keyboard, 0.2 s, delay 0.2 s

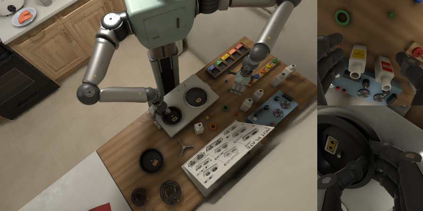R -112 1116 432, 16 99 -6, -93 17 32, 0, tips 0 -9 143, 23 4 146, 0 7 145, -23 2 146. L 344 1019 542, 0 100 0, 44 0 90, 73, tips 0 46 145, 23 -45 147, 0 -45 147, -23 -45 147. Base. Camera 1204, -12 91 40, 99 13 0

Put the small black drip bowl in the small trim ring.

R> thumb 0 -18 13 index 0 10 5 middle 0 11 6 ring 0 10 5
